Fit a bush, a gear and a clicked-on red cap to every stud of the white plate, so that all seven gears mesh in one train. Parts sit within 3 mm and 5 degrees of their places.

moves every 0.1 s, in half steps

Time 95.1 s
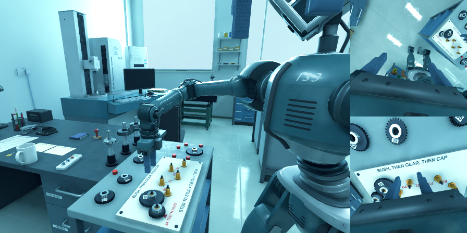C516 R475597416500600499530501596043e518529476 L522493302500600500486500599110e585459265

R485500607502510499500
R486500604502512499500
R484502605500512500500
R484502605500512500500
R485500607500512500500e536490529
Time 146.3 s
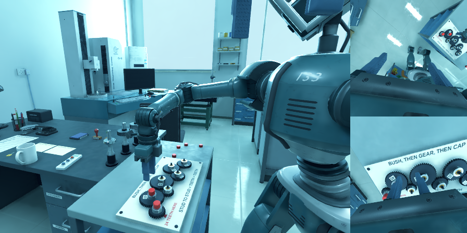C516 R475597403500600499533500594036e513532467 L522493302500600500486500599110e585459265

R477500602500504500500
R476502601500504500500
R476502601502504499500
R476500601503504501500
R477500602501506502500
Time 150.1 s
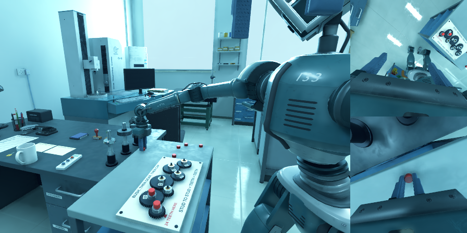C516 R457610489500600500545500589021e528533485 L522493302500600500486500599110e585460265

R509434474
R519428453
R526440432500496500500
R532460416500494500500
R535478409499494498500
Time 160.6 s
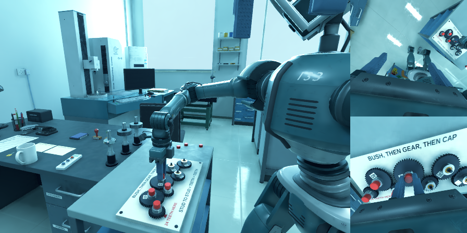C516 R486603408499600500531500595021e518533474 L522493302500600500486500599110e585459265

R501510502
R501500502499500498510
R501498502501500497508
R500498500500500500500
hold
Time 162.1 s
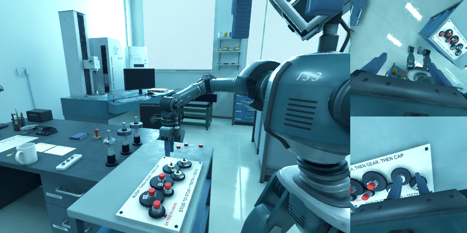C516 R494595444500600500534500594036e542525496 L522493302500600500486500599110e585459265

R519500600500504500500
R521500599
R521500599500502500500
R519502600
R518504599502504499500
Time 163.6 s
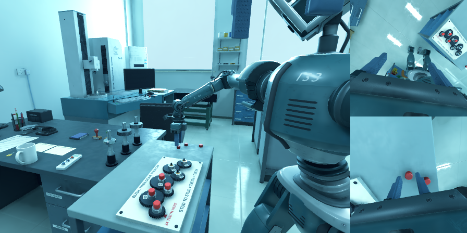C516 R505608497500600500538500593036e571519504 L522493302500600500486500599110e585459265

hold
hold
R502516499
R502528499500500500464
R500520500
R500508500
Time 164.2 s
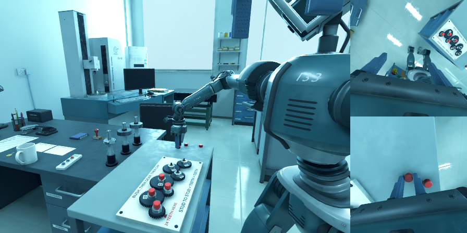C516 R505611497500600500538500593021e569520504 L522493302500600500486500599110e585460265

hold
hold
hold
R501480497
R501456490
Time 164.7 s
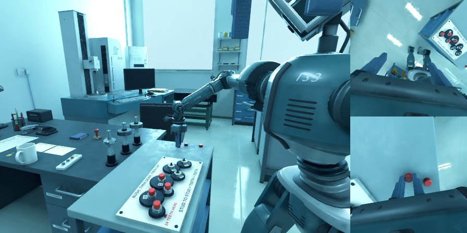C516 R505608496500600500538500593020e570519504 L522493302500600500486500599110e585460265

R500438471
R497430449
R497440427
R497460413500498500500
R496478404500496500500
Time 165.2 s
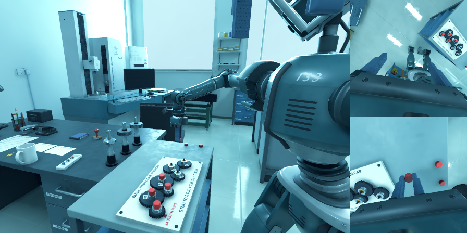C516 R504594481500600500537500593020e572518504 L522493302500600500486500599110e585459265

R497490399499496498500
R497498399499496498500
R497500399
R497500399500498500500
R497500399500496500500e426514480
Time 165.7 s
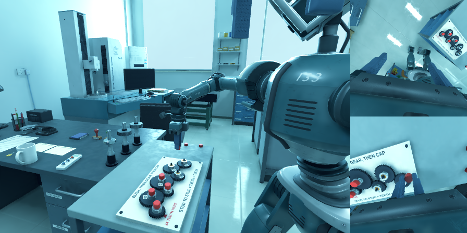C516 R503593450500600501534499594020e557523502 L522493302500600500486500599110e585459265

R497500399e421512472
R496500401498496501500e420512464
R498504400
R497504403500496500500
R498508422
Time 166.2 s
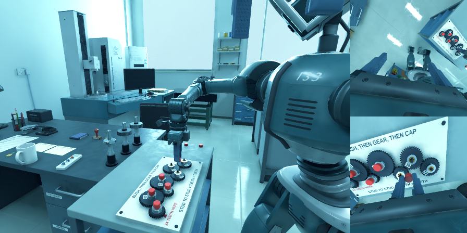C516 R502594425500600501531499595020e534527491 L522493302500600500486500599110e585459265

R498514443
R498518472
R500520493
R500516500
R500510500
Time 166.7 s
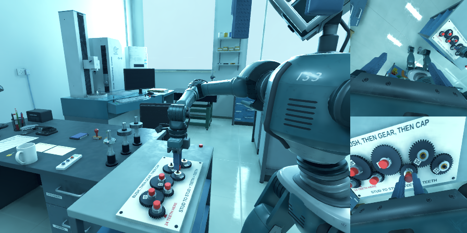C516 R501598417500600501531500595020e528530486 L522493302500600500486500599110e585459265

hold
hold
hold
R498512501
R498522501
R500526500
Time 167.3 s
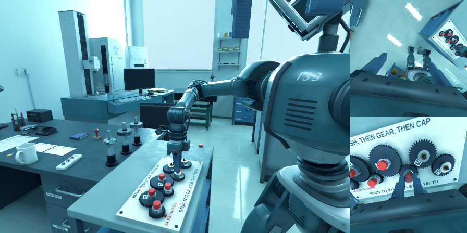C516 R501600417500600501531499595021e528531485 L522493302500600500486500599110e585459265

R500524500
R500522500
hold
hold
hold
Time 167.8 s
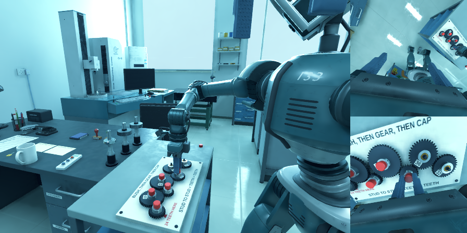C516 R501602417499600501531499595021e528532485 L522493302500600500486500599110e585459265

R500510500
R500500500499500498510
R499498498499500498508
hold
R500500500
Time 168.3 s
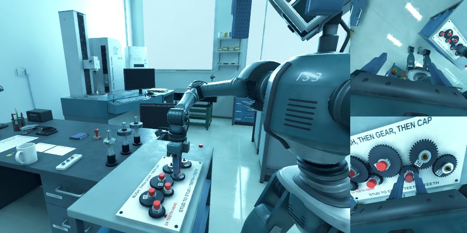C516 R501602417500600500531500595028e528532485 L522493302500600500486500599110e585459265

R501498504
R503484515
R506468530500502500507
R510474565500504500500
R515486594500506500500
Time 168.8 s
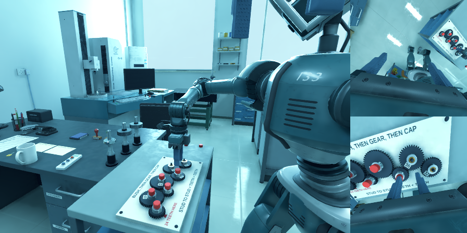C516 R503597428500600500533500594035e535528491 L522493302500600500486500599110e585459265

R517498607500506500500
R517500607500504500500
R517500607500504500500
R518500609500506500500
R518500609501506502500
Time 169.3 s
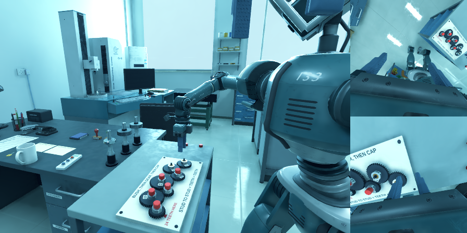C516 R508597458500600499538501593035e562521503 L522493302500600500486500599110e585459265

R517502607502506499500
R516502610502506499500e569486509
R517502607500506500500
R517504607500506500500
R517510607500508500500
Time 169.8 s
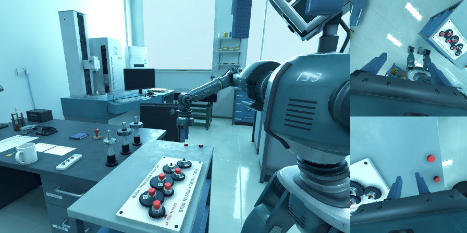C516 R513597488500600499543501590035e580516504 L522492302500600500486500599110e585459265

R517522600
R515534591503502501500
R510542561503502501500
R503540527
R500528507
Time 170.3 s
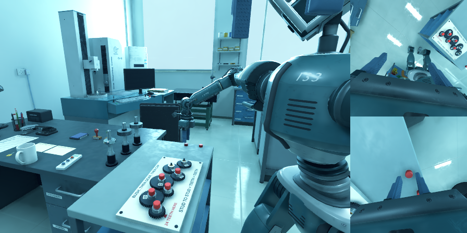C516 R516607505500600500545500589035e582515504 L522493302500600500486500599110e585459265

R499514503
hold
hold
hold
R502516499
R502530499500500500464
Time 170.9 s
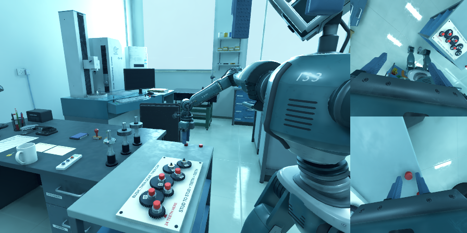C516 R516609505500600500545500589035e580516504 L522493302500600500486500599110e585459265

R500524500
hold
hold
hold
hold
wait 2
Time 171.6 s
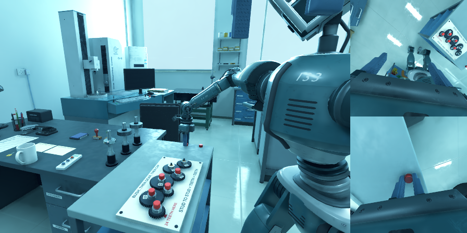C516 R516612505500600500545500589020e579516504 L522493302500600500486500599110e585459265

R501476497e517504500
R498450489
R492432467
R484426441
R477442419499496498500
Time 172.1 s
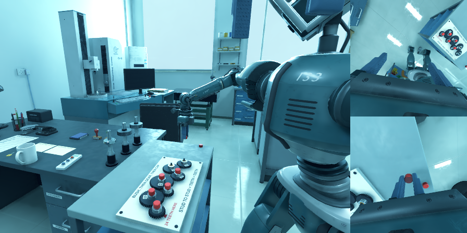C516 R514598498500600500545500589020e583515504 L522493302500600500486500599110e585459265

R471464404499490498500
R470482398500490500500
R469492393500492500500
R471498392500494500500
R472500394497494499500
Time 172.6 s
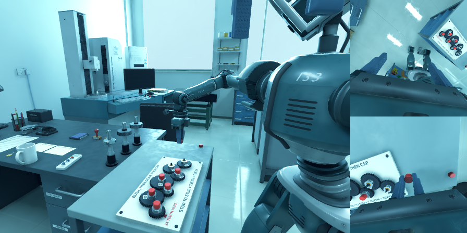C516 R505593466500600501538499593020e569519504 L522493302500600500486500599110e585459265

R470500395497494499500
R470502395500492500500
R470502395500492500500e408522471
R471504399498492501500e409516462
R476510417
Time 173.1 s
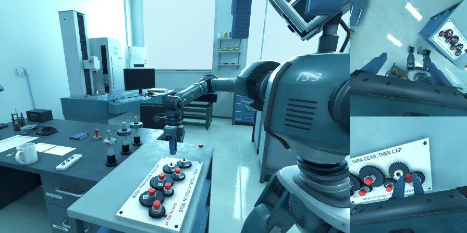C516 R497594438500600500531500595020e544525497 L522493302500600500486500599110e585459265

R483514439
R492518467
R498518489
R500516500500500500500
R499510503
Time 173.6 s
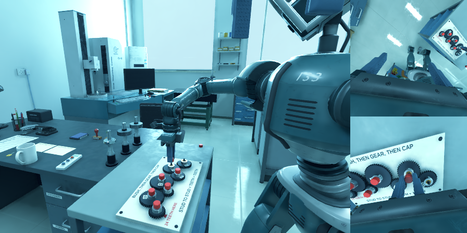C516 R495598432500600500531500595020e537528492 L522493302500600500486500599110e585459265

hold
hold
hold
R500508500
R500516500
R500520500
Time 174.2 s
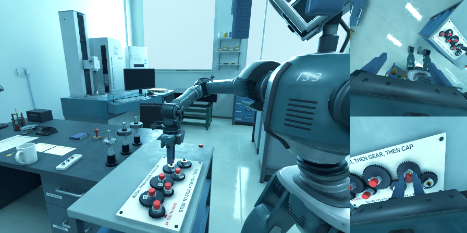C516 R495600432500600500531500595020e536529492 L522493302500600500486500599110e585459265

R500520500
R498522501
R498520501
R498520501
hold
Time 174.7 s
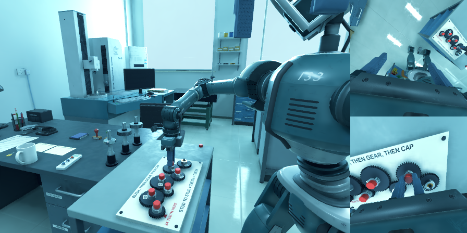C516 R495602432500600500531500595020e536529492 L523492301500600500486500599110e585459265

hold
hold
R499510503
R499500503500500500510
R498498501500500500508
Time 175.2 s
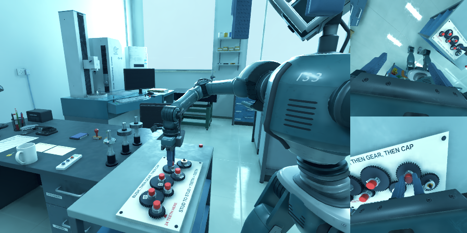C516 R495602432500600500531500595025e536529492 L522493302500600500486500599110e585460265

hold
hold
R501496502
R504482507
R512470518500500500507
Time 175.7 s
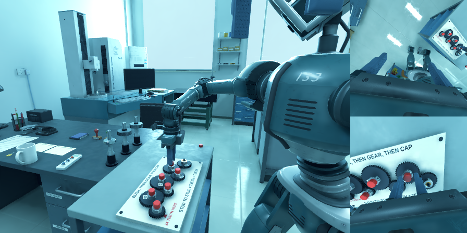C516 R495601433500600500531500595028e537529492 L522493302500600500486500599110e585459265

R529476546500504500500
R544490572500508500500
R553498585500510500500
R554500587500508500500
R553500585499508498500
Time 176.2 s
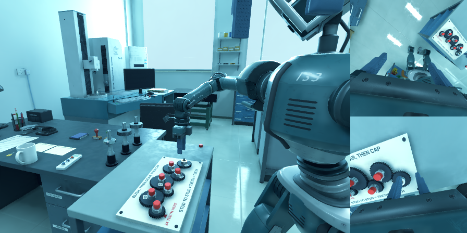C516 R508597454499600500538500593035e558522502 L522493302500600500486500599110e585459265

R552500588501508497500
R550500585502508499500
R553502585500508500500e593476502
R554502587500508500500
R551502586500510500500
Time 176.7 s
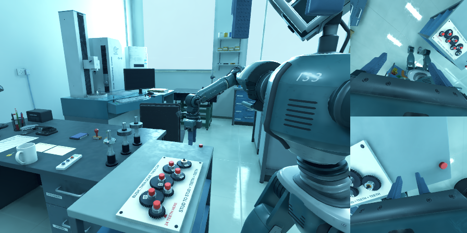C516 R523597478500600500545501589035e585514504 L522493302500600500486500599110e585459265

R551506584500512500500
R550512585500512500500e560480486
R546522580502508499500e550490488
R543532570
R527536544
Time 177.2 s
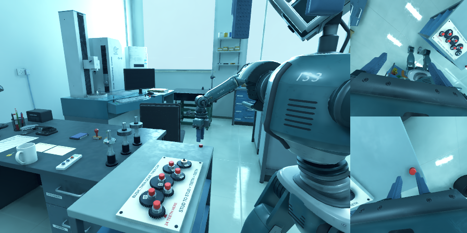C516 R536603499500600500551500586035e600510501 L522493302500600500486500599110e585459265

R511534519
R503524508500500500500
R501514502
hold
hold
hold
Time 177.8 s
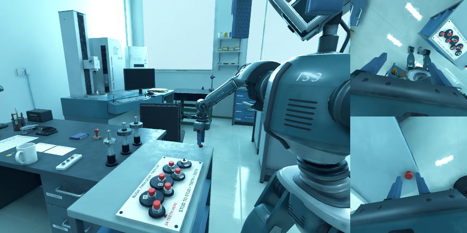C516 R537608500500600500551500586035e598510501 L522493302500600500486500599110e585459265

R502516499
R502530499500500500464
R500524500
hold
hold
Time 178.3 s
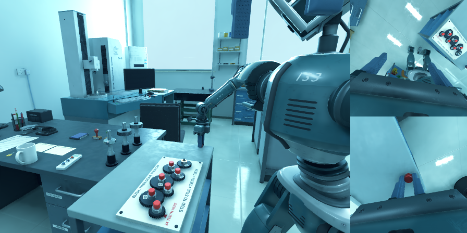C516 R537612500500600500551500586021e595511502 L522493302500600500486500599110e585459265

hold
hold
R498474497
R495448489e526492492
R486432468e524494493
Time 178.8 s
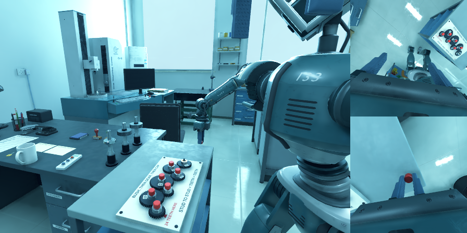C516 R536605498500600500551500586020e598510501 L522493302500600500486500599110e585459265

R474428443e508498497
R465444423500492500500e479504505
R457464408500486500500e457516512
R453482401500486500500
R453494399499486498500
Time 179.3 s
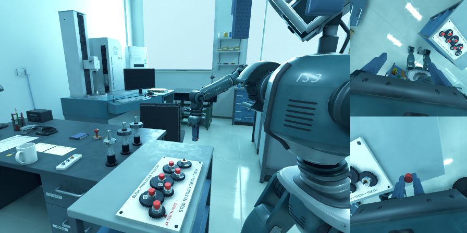C516 R525593474500600500543500590020e591512503 L522493302500600500486500599110e585460265

R453498399499486498500
R453500399498488501500
R452502397498486501500
R456506402500486500500
R464510421500492500500
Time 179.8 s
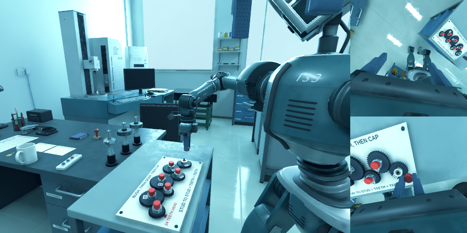C516 R513594450500600500533500595020e562521503 L522493302500600500486500599110e585460265

R473514441
R486518468
R496520491
R500514500e496492501
R501508502e500494500
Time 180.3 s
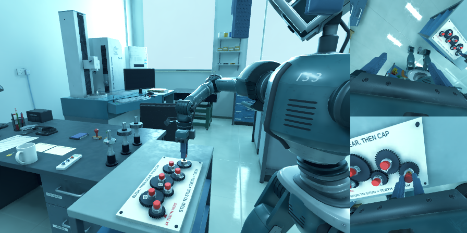C516 R509598441500600500532500595020e552525500 L522492302500600500486500599110e585459265

hold
R501502502
hold
hold
R500508500
R501516502
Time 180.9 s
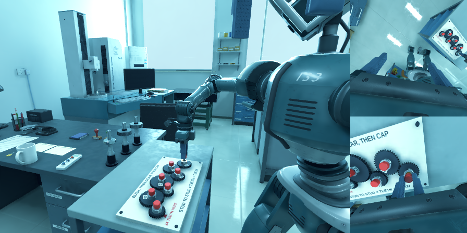C516 R509599442500600500532500595020e552525500 L522493302500600500486500599110e585459265

R501520502
R500520500
R501524502
R501518502
R501520502
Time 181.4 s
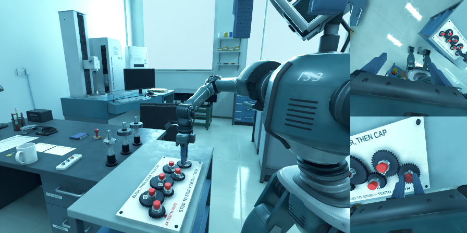C516 R509603442499600500532500595020e551526500 L522493301500600500486500599110e585459265

hold
hold
R501508502
R501500502499500498510
R501498502500500500508
hold
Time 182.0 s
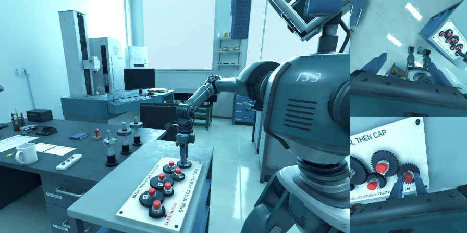C516 R509603442500600500532500595028e552526500 L522493302500600500486500599110e585460265

hold
R500494500
R500474500
R500448500500500500521
R500422500
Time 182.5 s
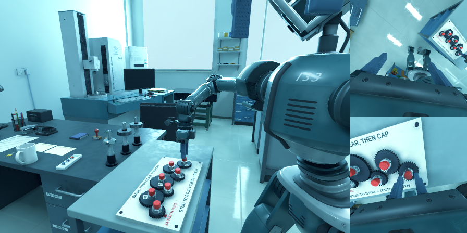C516 R510596442499600500532500595034e553524500 L522492302500600500486500599110e585459265

R500410500
R500426500
R501450502
R500476500
hold
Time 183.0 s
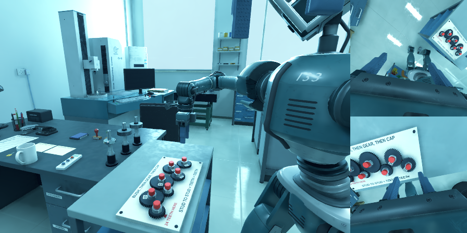C516 R510580442499600500532500595049e555521501 L522493302500600500486500599110e585459265

hold
hold
hold
hold
hold
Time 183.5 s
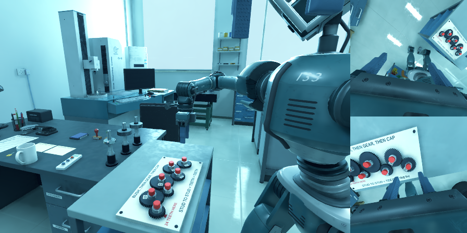C516 R510580442500600500532500595049e555521501 L522493302500600500486500599110e585459265

hold
hold
hold
hold
hold
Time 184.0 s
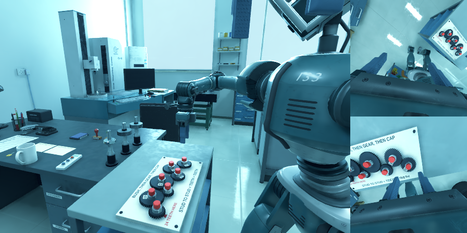C516 R510580442500600500532500595049e555521501 L522493302500600500486500599110e585459265

done
